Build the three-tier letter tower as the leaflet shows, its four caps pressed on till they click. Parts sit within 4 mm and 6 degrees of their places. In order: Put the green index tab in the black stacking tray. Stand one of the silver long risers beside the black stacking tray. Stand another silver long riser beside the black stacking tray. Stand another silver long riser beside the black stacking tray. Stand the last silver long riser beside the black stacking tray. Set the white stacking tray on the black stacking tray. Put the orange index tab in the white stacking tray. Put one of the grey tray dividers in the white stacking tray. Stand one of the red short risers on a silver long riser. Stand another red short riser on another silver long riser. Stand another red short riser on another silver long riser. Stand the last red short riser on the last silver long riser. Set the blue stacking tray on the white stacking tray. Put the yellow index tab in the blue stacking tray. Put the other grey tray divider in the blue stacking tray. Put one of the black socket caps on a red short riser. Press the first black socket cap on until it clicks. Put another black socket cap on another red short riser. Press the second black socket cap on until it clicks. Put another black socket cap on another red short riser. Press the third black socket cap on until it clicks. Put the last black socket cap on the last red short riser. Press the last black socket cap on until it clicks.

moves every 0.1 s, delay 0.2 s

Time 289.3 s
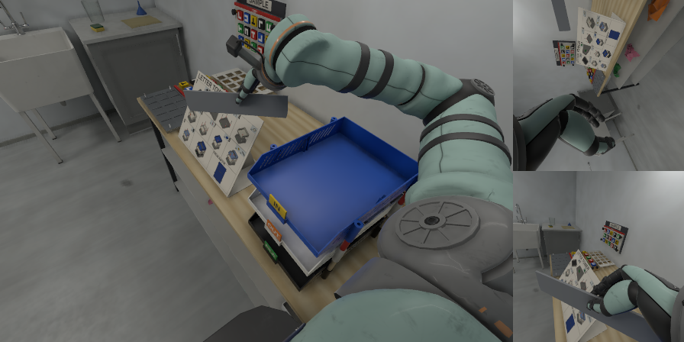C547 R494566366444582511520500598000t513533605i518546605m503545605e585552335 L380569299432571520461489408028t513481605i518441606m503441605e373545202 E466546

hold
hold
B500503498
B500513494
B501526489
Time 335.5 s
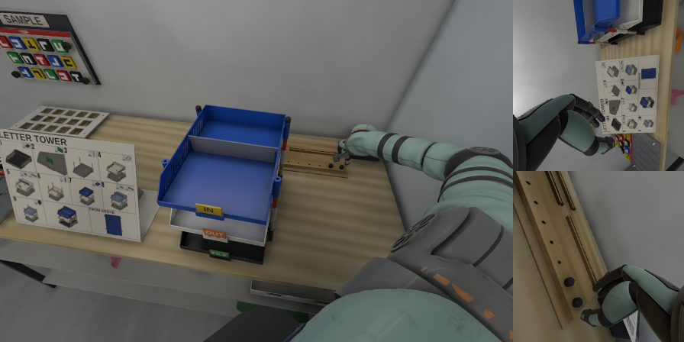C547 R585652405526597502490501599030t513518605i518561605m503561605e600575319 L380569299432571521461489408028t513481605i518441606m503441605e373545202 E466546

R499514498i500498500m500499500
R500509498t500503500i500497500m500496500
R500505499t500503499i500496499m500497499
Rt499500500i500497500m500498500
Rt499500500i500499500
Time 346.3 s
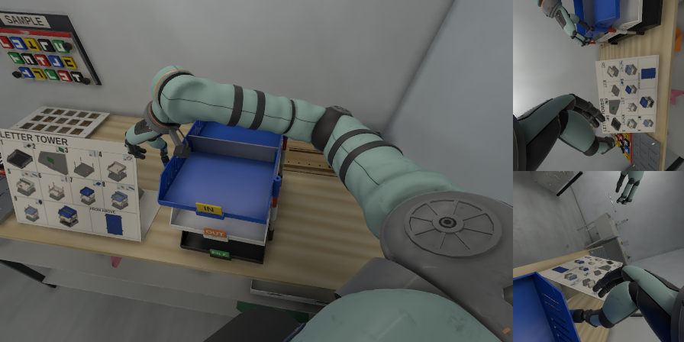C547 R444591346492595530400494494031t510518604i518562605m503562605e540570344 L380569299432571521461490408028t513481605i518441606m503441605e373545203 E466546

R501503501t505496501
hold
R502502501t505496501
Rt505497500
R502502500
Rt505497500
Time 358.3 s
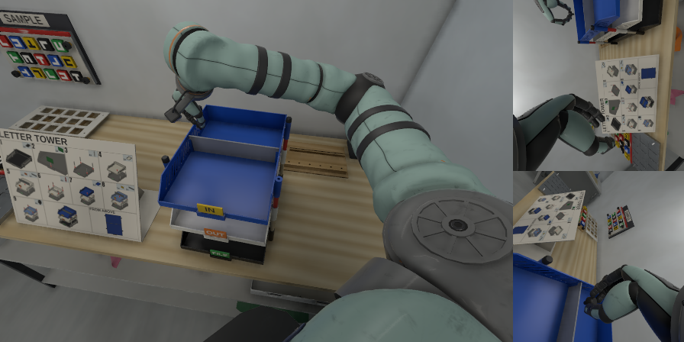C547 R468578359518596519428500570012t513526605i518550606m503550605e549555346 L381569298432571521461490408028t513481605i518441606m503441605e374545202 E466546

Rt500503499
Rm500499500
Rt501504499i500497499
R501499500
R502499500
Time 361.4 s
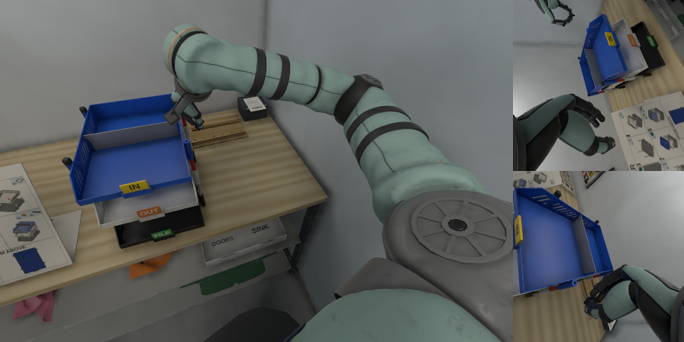C547 R469578359518597519428500569011t513526604i518550605m503550605e549556345 L381569298432571521461490408028t513481605i518441606m503441605e374545201 E466546

hold
hold
R495503502
R488509504501499501500
R482515506501498501500
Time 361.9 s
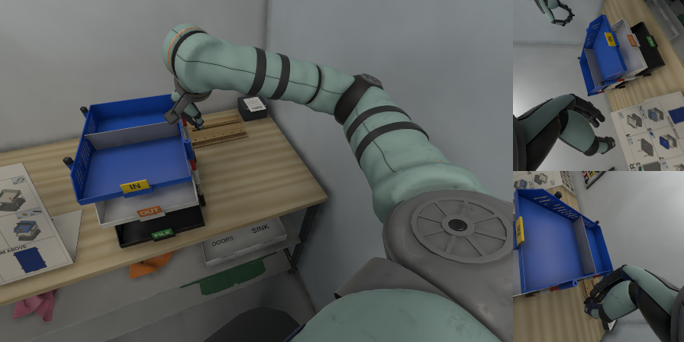C547 R468578359518597519428500569011t513526604i518550605m503550605e548556345 L380569299432571521461490408028t513481605i518441606m503441605e374545202 E466546

R479519508501497501500
R482518507
R488513505501498502500t501505499i499497499
R495505502
R500500499t501504499
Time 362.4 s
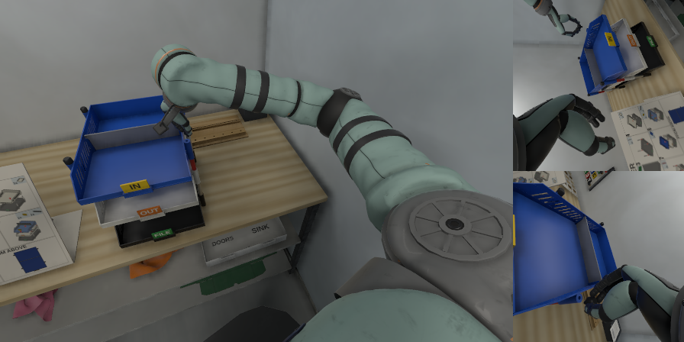C547 R459587363516597520426499567011t513526604i518550605m503550605e541564344 L381569298432571520461490408028t513481605i518441606m503441605e374545202 E466546

R501499498501500500500
R501499499
hold
hold
R502500499
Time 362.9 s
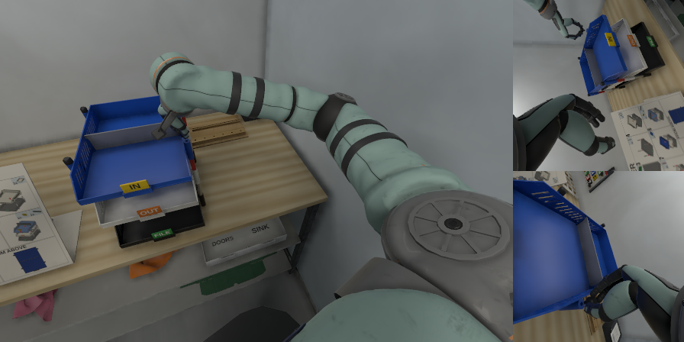C547 R457589364515596522425497566011t514527604i518551605m503550605e541564344 L380569298432571521461490408028t513481605i518441606m503441605e374545202 E466546

R502502499
R502502499
R502502499
hold
hold
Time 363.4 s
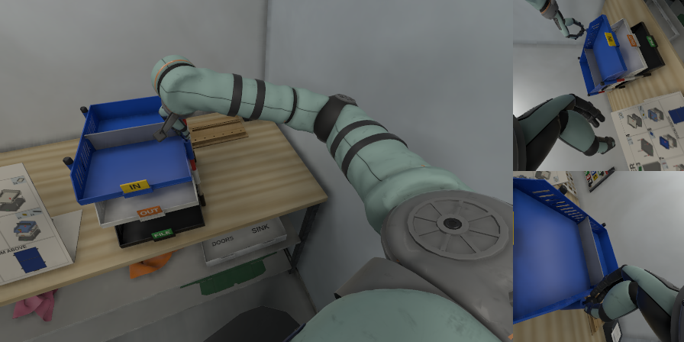C547 R458590364515596521425497566011t514527604i518551605m503550605e541565344 L381569298432571521461490408028t513481605i518441606m503441605e374545202 E466546

hold
hold
hold
Rt499504499
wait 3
R502499500
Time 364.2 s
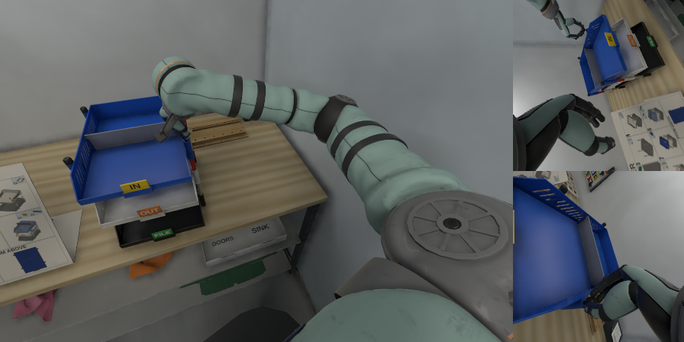C547 R458590364515596521425497566011t513527604i518551605m503550605e541565344 L381569298432571521461490408028t513481605i518441606m503441605e374545202 E466546

R502501500i500497499
R501501501
R501501501
R501501500
R501502499499500500500
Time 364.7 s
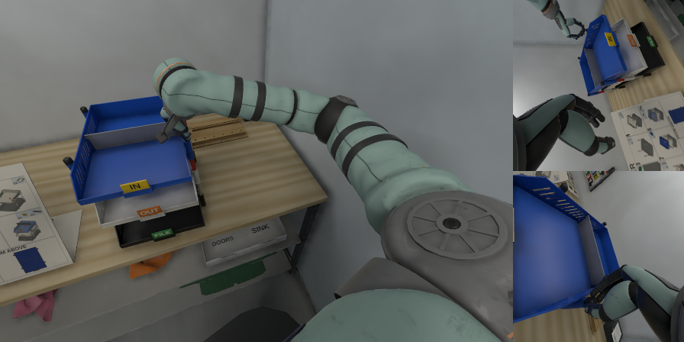C547 R458591364515596521425497566011t513527604i518551605m503551605e541566344 L380569298432571521461490408028t513481605i518441606m503441605e374545202 E466546

R501502499
R501502499499500500500
hold
hold
hold
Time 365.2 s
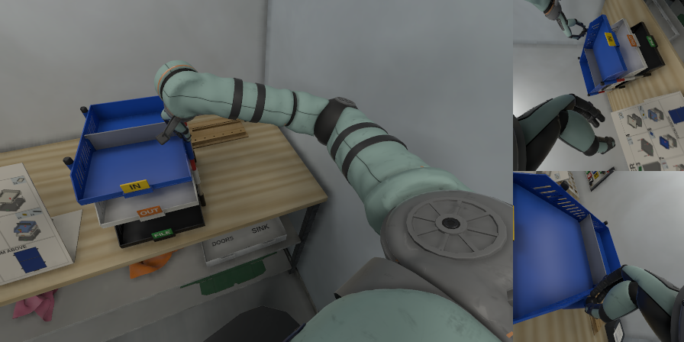C547 R458593364515597520425498566011t513527604i518551605m503551605e542566344 L381569298432571521461490408028t513481605i518441606m503441605e374545202 E466546

R501499499t500502500i500498500
R501500499t499500500i500499500m500499500
R501501500t500499500i500501500m500501500
Rt500498500i500502500m500502500
R501496500t500498500i500503500m500503500
R500492501t500497500i500503500m500504500
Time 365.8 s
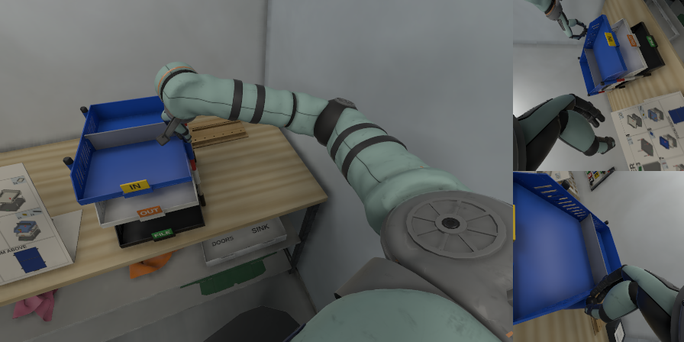C547 R458593365515597520425498566013t512525605i518551606m503551605e541567344 L380569298432571521461490408028t513481605i518441606m503441605e374545202 E466546

R498490503t500492500i500509500m500509500
R496489504i500509500m500508500
R494492506500500500500m500506500
R494497507
R495500505
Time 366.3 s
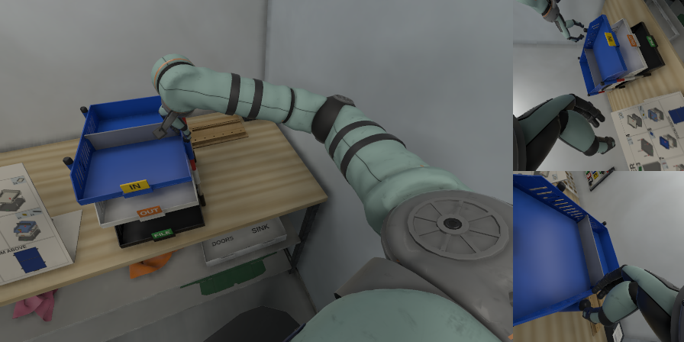C547 R456590366516597520425498566030t512518605i518561606m503560605e539564344 L380569298432571521461490408028t513481605i518441606m503441605e374545202 E466546

R498502503
R500503501
R501503499
R502504500
R502505501t502500500
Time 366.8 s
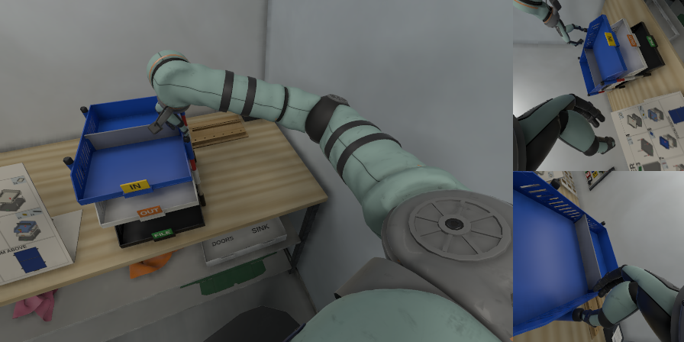C547 R454591369516597520425499566033t511516605i518562606m503562605e537565344 L381569298432571521461490408028t513481605i518441606m503441605e374545202 E466546

R502505501
R502506501t503500500
hold
hold
R502504501t504501501
hold
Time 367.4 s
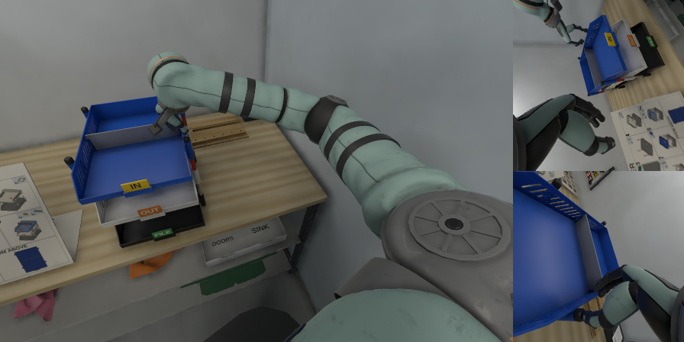C547 R454591369516597520425499566033t511516604i518562606m503562605e537565344 L380569299432571521461490408028t513481605i518441606m503441605e374545203 E466546

R502503501t505501501
R502502500
hold
Rt505501500
R502502499
R501501499
Rt504500500
hold
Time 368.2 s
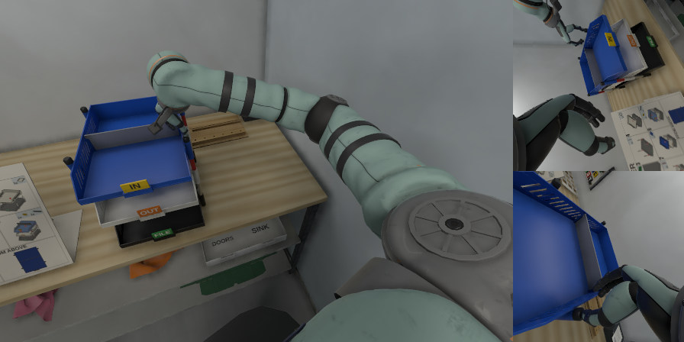C547 R454591369516597520425499566032t513517604i518562606m503562605e537565344 L380569299432571521461490408028t513481605i518441606m503441605e373545202 E466546

R501500499
hold
R501499498
hold
R501497499
R501495500
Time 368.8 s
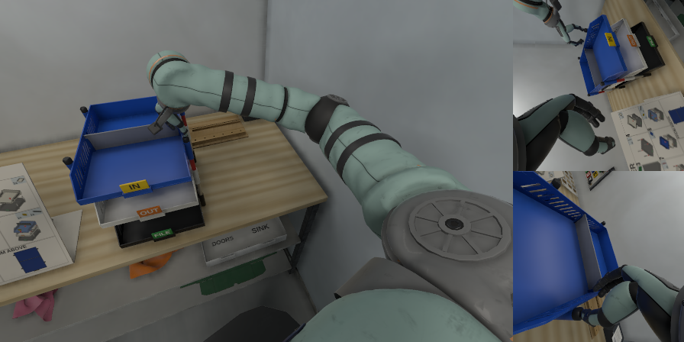C547 R454590368516597520425499566033t514517604i518562606m503562605e537565344 L380569299432571521461490408028t513481605i518441606m503441605e374545202 E466546

R501494500t499500500
R502493499t497500500
hold
hold
hold
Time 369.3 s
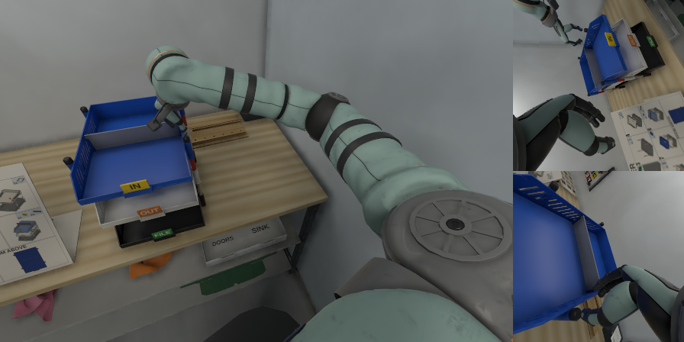C547 R454588369516597520425499566033t514517604i518562606m503562605e537564344 L381569298432571521461490408028t513481605i518441606m503441605e374545202 E466546

R502488496t499494500i500505500m500506500
R505477491t499491500i500508500m500509500
R512474477
R519474463
R523476457
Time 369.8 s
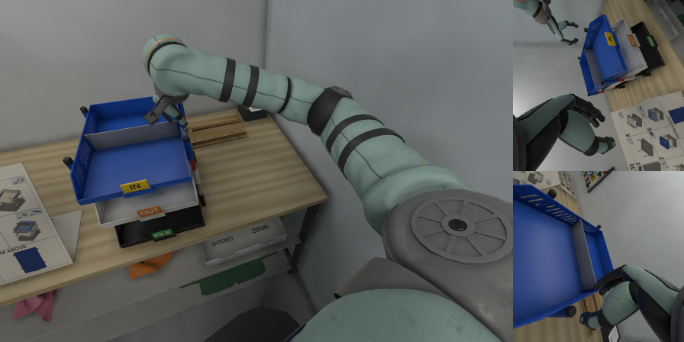C547 R456581364515597520425498566047t512510605i518569606m503570605e539559345 L381569298432571521461490408028t513481605i518441606m503441605e374545201 E466546

R524477455
R523480454
R522484456
R519488464e505477499
R514492474
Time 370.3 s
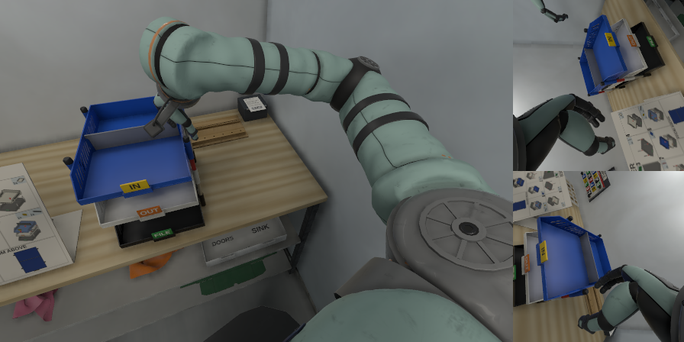C547 R468570340515597521425497566050t512508604i518570606m503571605e546545346 L380569299432571521461490408028t513481605i518441606m503441605e374545202 E466546

R508495486
hold
R501499499
hold
hold
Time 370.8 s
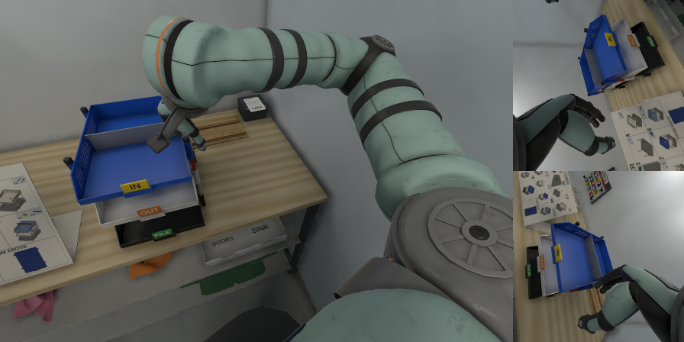C547 R472569333516597520425498566050t512508604i518570606m503571605e547540345 L380569299432571521461490408028t513481605i518441606m503441605e374545202 E466546

hold
hold
hold
hold
hold
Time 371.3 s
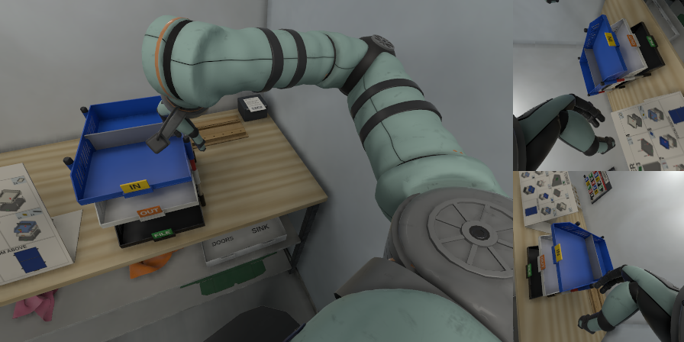C547 R472569333516597520425499566050t512508604i518570606m503571605e547540345 L380569299432571521461490408028t513481605i518441606m503441605e374545202 E466546

hold
hold
hold
hold
hold
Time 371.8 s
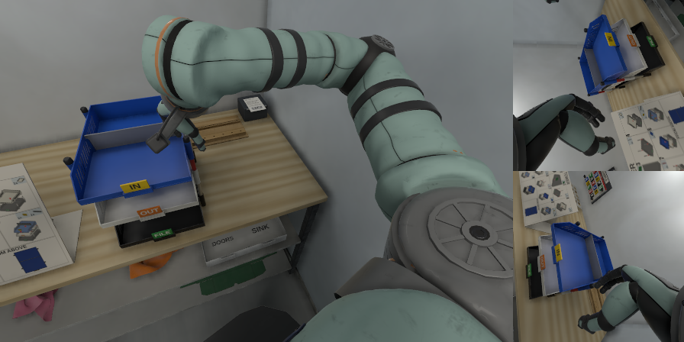C547 R472569333516597520425499566050t512508604i518570606m503571605e547540345 L380569299432571521461490408028t513481605i518441606m503441605e374545202 E466546

done
